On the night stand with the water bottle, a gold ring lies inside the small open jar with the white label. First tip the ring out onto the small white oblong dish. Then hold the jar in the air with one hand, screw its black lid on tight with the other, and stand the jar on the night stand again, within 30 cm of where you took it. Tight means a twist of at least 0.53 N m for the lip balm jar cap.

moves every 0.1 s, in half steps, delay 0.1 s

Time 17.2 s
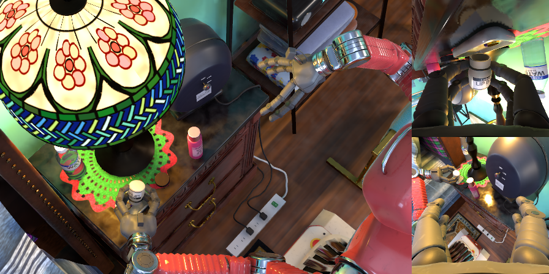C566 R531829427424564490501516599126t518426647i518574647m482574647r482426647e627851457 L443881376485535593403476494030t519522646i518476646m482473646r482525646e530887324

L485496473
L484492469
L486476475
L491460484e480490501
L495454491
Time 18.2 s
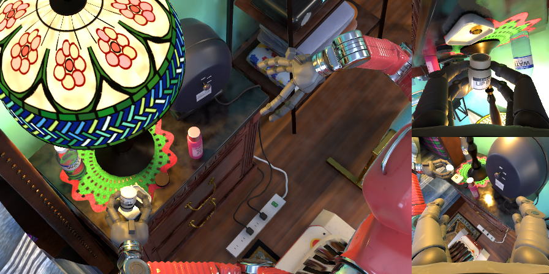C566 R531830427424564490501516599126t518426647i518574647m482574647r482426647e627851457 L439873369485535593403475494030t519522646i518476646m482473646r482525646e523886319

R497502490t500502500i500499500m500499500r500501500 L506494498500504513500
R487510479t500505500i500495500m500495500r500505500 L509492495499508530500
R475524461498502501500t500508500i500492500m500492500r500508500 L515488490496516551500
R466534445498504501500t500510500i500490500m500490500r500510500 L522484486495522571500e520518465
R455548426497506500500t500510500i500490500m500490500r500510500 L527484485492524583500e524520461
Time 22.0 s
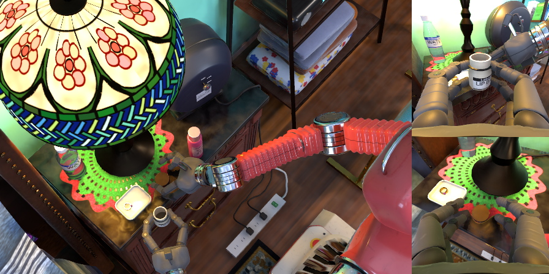C566 R461885390426564521528500596053t518465647i518535647m482535647r482465647e577863412 L463872356476510597597500524030t519522646i518476646m482473646r482525646e551898282

R480514504t500509498i500488497m500488497r500512497 Li499542477m499544477r499458478
R489512502t500501500i500499500m500499500r500501500 Li499542477m499544477r499458478
R496506501t500502501i500498501m500498501r500502501 Li499542477m499544477r499458478
R500504500500502500500t500507499i500489498m500488498r500512498 Li499542477m499544477r499458478
Rt500518494i500474491m500473491r500527491 Li499542477m499544477r499458478
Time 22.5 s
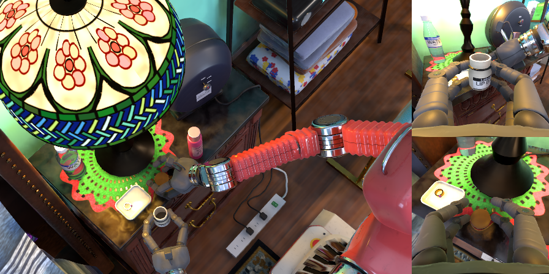C566 R457888391426564521528500596037t518473647i518527647m482528647r482472647e575862410 L463872356476510597597500524030t519522646i518476646m482473646r482525646e551898282

Rt500499500i500502500m500499500r500501500 Li499542477m499544477r499458478
Ri500511503 Li499542477m499544477r499458478
Li499542477m499544477r499458478
Li499542477m499544477r499458478
Li499542477m499544477r499458478
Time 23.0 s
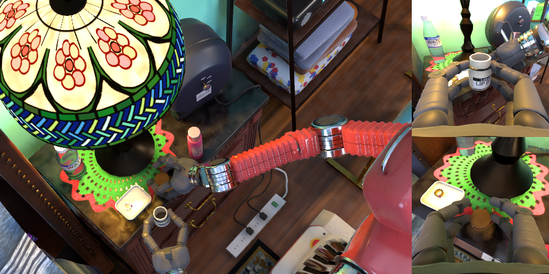C566 R457888391427564522529500596034t518474646i518525646m482527647r482473647e575863410 L463872356476510597597500524030t519522646i518476646m482473646r482525646e551898282

R503494500r500502500 Li499542477m499544477r499458478
R507486499e501494510 Li499542477m499544477r499458478
R519468494m500498500 Li499542477m499544477r499458478
R532452488500498500500 L503498500498500501500i499542477m499544477r499458478
R552442481500494503500r500503499 L511502506498498504500i499542476m499544476r499458478
R568436478500486506500m500497499e534512542 L521506516497498508500i499542476m499544476r499458478
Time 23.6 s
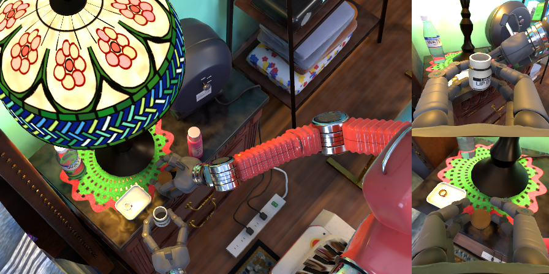C566 R461883390427564522528500596036t518474646i518526646m482528647r482473647e576862412 L463873356476510597597500524030t519522646i518476646m482473646r482525646e551898282

R578434475500470513500e555514564 L541514533493496516500i499542477m499544477r499458478
R577436473500452518500m500496499e571510579 L556522547491494523500i499542477m499544477r499458478
R576438472498440525500r500503499e583504587 L565524555491494526500i499542477m499544477r499458478
R573438471498434528500 L563524552490494525500i499542477m499544477r499458478e572496507
R559450470498440525500m500496499r500504499 L550518539493496519500i499542477m499544477r499458478e545496482
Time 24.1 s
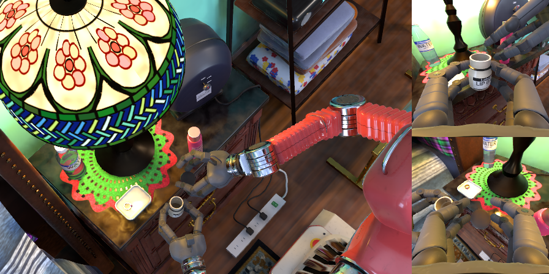C566 R479867383416554497498502600036t518474646i518526646m482527647r482473647e591865429 L473877365470512595595516528030t519522646i518476646m482473646r482525646e564898286

R539464472499450520500r500504500 L532512525496498514500i499542477m499544477r499458478e522496468
R508488472498468513500 L515504511498498507500i499542477m499544477r499458478e506498476
R483508480498484507500m500496499 Li499542477m499544477r499458478
R477518485r500505499 Li499542477m499544477r499458478
R481512490m500495499 Li499542477m499544477r499458478
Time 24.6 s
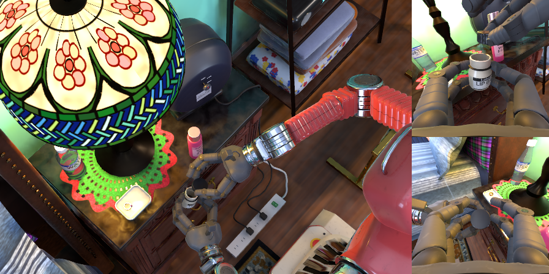C566 R486861375415541466462500593036t518474646i518526646m482527647r482473647e600862440 L480881372466512593592527529030t519522646i518476646m482473646r482525646e571897282

R492506494 L502496499i499542477m499544477r499458478
Li499542477m499544477r499458478
R500498500r500505499 Li499542477m499544477r499458478
Li499542477m499544477r499458478
Li499542477m499544477r499458478
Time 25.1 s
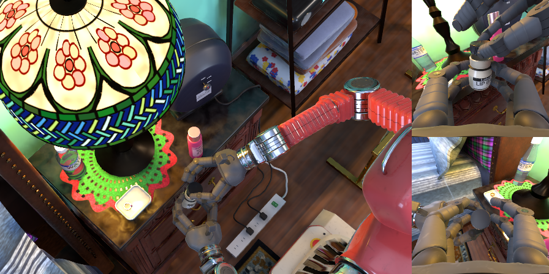C566 R483863374416541465462500592036t518474646i518526646m482527647r482473647e599862438 L480880371466512593592527529030t519522646i518476646m482473646r482525646e571897282

R497500497r500506498 Li499542477m499544477r499458478
R493504495 Li499542477m499544477r499458478
R492510494m500494499 Li499542477m499544477r499458478
R495512494500498500500r500506499 Li499542477m499544477r499458478
R496512495 Li499542477m499544477r499458478
